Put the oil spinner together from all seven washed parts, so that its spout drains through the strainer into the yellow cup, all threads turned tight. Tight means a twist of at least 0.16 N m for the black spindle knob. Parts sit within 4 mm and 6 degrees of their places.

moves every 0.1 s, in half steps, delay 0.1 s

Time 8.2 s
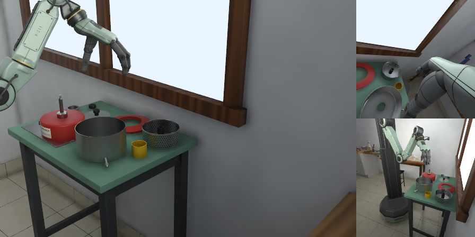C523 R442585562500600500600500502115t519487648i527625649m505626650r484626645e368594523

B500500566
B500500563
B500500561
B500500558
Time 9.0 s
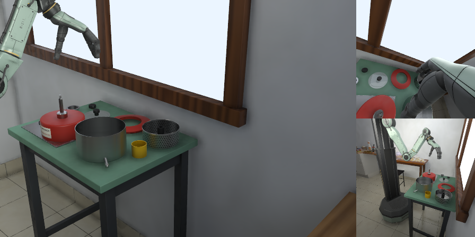C523 R408585605500600500592500538115t519487648i527625649m505626650r484626645e354594542

B500500538
B500500533
B500500528
B500500523
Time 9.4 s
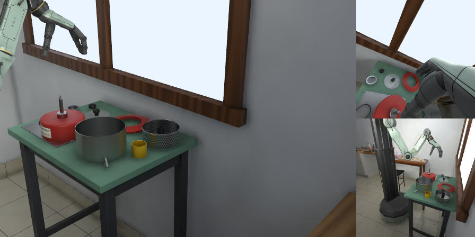C523 R394585616500600500587500549115t519487648i527625649m505626650r484626645e347594547

R502500499 B500500518
R503500498 B500500512
B500500506
hold
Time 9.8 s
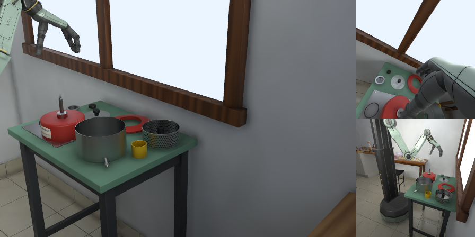C523 R387585620500600500584500554115t519487648i527625649m505626650r484626645e344594549

hold
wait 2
Ri501500500r500490501
Ri502500500m502500500r500456495
Ri503500500r502427464
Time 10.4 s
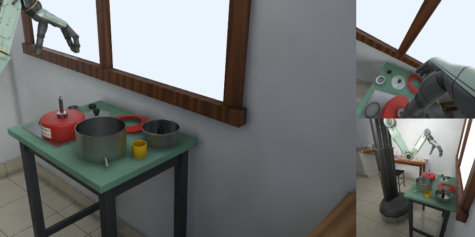C523 R387585621500600500584500554115t519487648i527625649m505626650r484626645e344594549

Rm503500500r503437441
Rr503467446
Rm501500500r501493470
Rr500498490
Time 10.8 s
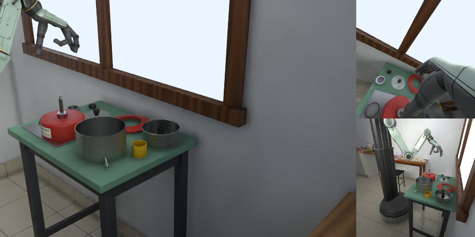C523 R387585621500600500584500554115t519487647i530625649m508626650r486549593e344594549

Rr500500494
R508504494t500503501i500494501m500497500r500501496
R523514481t500507501i500491501m500493500
R541524468t500510501i500488500m500490500
